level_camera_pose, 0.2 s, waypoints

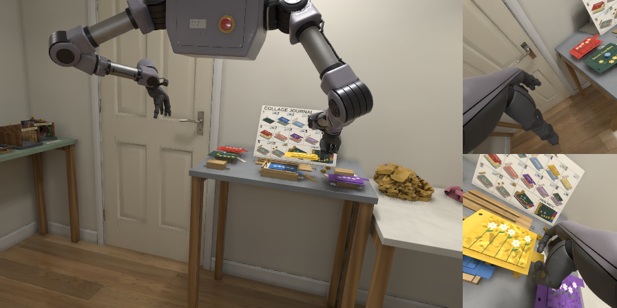R 401 305 1237, -9 99 6, 40 -2 92, 8, tips 15 29 108, 22 60 110, 5 44 67, -12 41 60, -27 39 54. L -308 184 1402, 0 100 0, -26 0 -97, 96, tips 15 12 123, 26 -105 124, 5 -106 125, -16 -106 122, -40 -102 103. Base. Camera 400, 2 24 97, 100 -7 0
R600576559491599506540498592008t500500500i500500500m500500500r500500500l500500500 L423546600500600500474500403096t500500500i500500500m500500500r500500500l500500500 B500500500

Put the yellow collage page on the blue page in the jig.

R590577557489599506540499592000t501504499i500495498m500500501l500500501
